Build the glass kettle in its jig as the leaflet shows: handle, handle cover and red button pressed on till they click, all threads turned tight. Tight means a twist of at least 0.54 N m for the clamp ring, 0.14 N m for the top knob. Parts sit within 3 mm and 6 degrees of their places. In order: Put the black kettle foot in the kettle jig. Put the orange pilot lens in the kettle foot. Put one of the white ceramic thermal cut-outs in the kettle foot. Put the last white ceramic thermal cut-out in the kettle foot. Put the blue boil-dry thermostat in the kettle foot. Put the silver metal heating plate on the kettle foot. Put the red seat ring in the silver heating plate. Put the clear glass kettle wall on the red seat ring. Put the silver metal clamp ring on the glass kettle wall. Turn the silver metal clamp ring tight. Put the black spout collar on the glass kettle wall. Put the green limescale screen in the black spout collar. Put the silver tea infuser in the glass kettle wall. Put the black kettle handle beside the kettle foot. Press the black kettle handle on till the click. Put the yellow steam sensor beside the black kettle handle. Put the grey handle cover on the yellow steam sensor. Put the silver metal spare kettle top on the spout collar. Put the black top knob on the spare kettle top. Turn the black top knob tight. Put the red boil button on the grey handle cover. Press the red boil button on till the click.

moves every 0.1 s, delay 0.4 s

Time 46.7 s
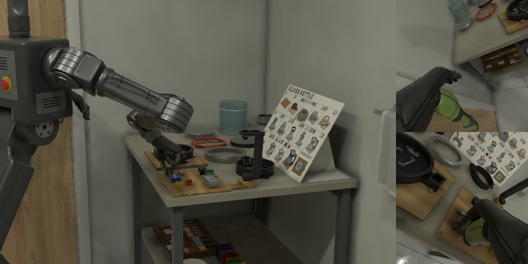C514 R475651720500600500596500529000t516541623i516554626m507544567r490540559l479539554e482586645 L374627814500600500423500436096t515512623i521394624m504394625r487393622l472396602e301619765

R498495511t501508497i502491496m500500499
Rr499501499l500501499
Rt501507498i501491497m500500498r500501498l500501499
Rt500499500i500498500m500500499r500501499
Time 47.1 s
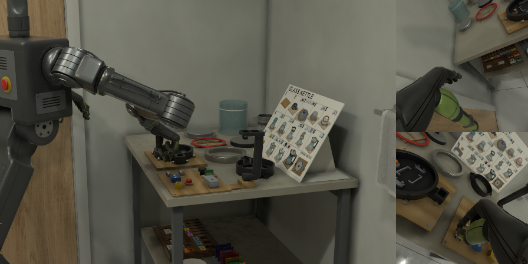C514 R474642729500600500596500528000t515541623i517552625m507544564r490541557l479540552e483585654 L374626814500600500423500436096t515512623i521394624m504394625r487393622l472396602e301618765

Rm500500502r500500501l501500501
Ri500498499m500500503
R504501495500501500500t500499500i500500499m500500504r500498502l501498502
R511503489500503500500t500495500i499506500m499499506r500498503l501498503
